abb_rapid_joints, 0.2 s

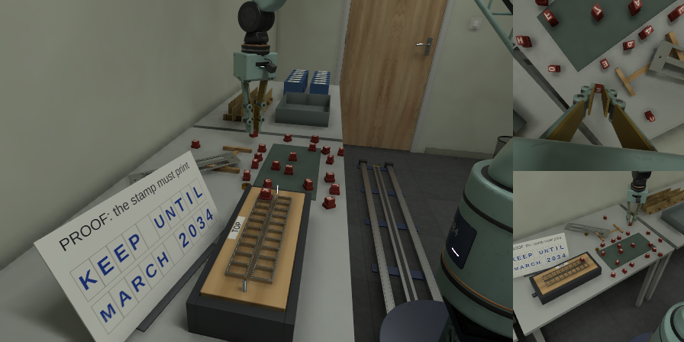R joints 21 38 104 0 38 -158, 743 -271 70, 0 0 -100, 68 74 0, 18. Torso joints 37. Base. Camera 511 770 413, 18 -88 -43, -98 -22 3
MoveAbsJ [20.8,37.9,103.9,0.1,37.9,-158.2], vmax, fine, tool0;
g_MoveTo 18.1;
Set_torso [37.5];
Set_base [0.0,0.0,0.0];

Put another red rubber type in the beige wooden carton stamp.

MoveAbsJ [18.8,35.6,106.6,0.2,37.7,-140.3], vmax, fine, tool0;
g_MoveTo 8.8;
Set_base [0.0,0.1,0.0];
